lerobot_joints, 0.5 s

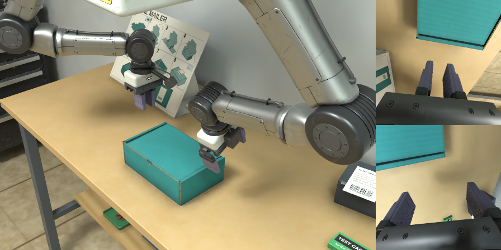R joints 16 43 -96 122 -11 -76 0, 177 -142 147, 37 6 -93, 92 12 38, 94. L joints -26 26 -33 124 5 -88 -47, 159 175 153, 0 0 -100, -100 -4 0, 21. Torso joints 692. Base. Camera -448 -766 773, 53 66 -53, 77 -63 0
{"right_j1.pos": 16.0, "right_j2.pos": 42.7, "right_j3.pos": -96.2, "right_j4.pos": 121.8, "right_j5.pos": -10.6, "right_j6.pos": -76.2, "right_j7.pos": -0.4, "right_grip.pos": 100, "left_j1.pos": -26.4, "left_j2.pos": 25.8, "left_j3.pos": -32.7, "left_j4.pos": 123.7, "left_j5.pos": 5.1, "left_j6.pos": -87.8, "left_j7.pos": -47.2, "left_grip.pos": 23, "t1.pos": 691.6, "forward.pos": 0.0, "left.pos": 0.0, "turn_left.pos": 0.0}

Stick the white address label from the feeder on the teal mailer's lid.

{"right_j1.pos": 21.8, "right_j2.pos": 61.8, "right_j3.pos": -94.7, "right_j4.pos": 120.3, "right_j5.pos": -14.7, "right_j6.pos": -53.5, "right_j7.pos": 0.2, "right_grip.pos": 100, "left_j1.pos": -22.4, "left_j2.pos": 21.1, "left_j3.pos": -35.4, "left_j4.pos": 120.5, "left_j5.pos": 2.9, "left_j6.pos": -90.3, "left_j7.pos": -47.0, "left_grip.pos": 23, "t1.pos": 690.5, "forward.pos": 0.0, "left.pos": 0.0, "turn_left.pos": 0.0}
